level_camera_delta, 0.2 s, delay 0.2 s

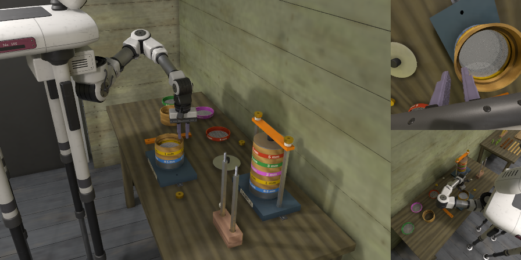R -53 758 1314, 0 100 0, -99 0 -14, 21. Base. Camera 1673, 0 49 87, 100 0 0

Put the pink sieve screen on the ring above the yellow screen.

R525499580500516500503 B500500500
